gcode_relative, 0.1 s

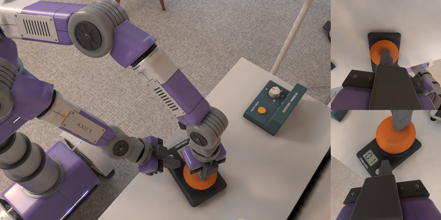R 527 285 52, 52 43 -74, 64 -77 0, 0. L 613 297 107, 12 -7 -99, -50 -87 0, 0. Camera 704 37 908, -32 38 -87, 77 63 -1

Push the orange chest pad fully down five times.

T2 G91 G1 X0.1 Y-0.1 Z-5.6 A0.0 B0.0 C0.0 S0.4
